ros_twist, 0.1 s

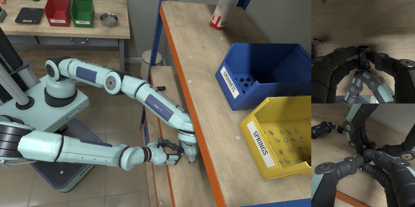R 792 285 28, 53 74 -40, 84 -45 28, 0, tips 0 -10 176, 15 10 178, -15 8 176. L 828 317 36, 15 25 -96, 70 -71 -8, 20, tips 0 22 176, 15 -20 178, -15 -21 178. Camera 780 -73 810, -24 52 -82, 79 59 14

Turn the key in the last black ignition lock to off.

right_twist: {linear: {x: 0.000, y: 0.001, z: 0.000}, angular: {x: 0.00, y: 0.00, z: 0.00}}
right_gripper: {position: 0.000}
right_thumb: {thumb_x: 0.000, thumb_y: -0.043, thumb_z: 0.027}
right_index: {index_x: 0.000, index_y: 0.035, index_z: 0.021}
right_middle: {middle_x: 0.000, middle_y: 0.034, middle_z: 0.012}
left_twist: {linear: {x: 0.003, y: 0.002, z: 0.008}, angular: {x: 0.00, y: 0.00, z: 0.00}}
left_gripper: {position: 0.005}
left_thumb: {thumb_x: 0.000, thumb_y: 0.050, thumb_z: 0.031}
left_index: {index_x: 0.000, index_y: -0.035, index_z: 0.016}
left_middle: {middle_x: 0.000, middle_y: -0.037, middle_z: 0.017}
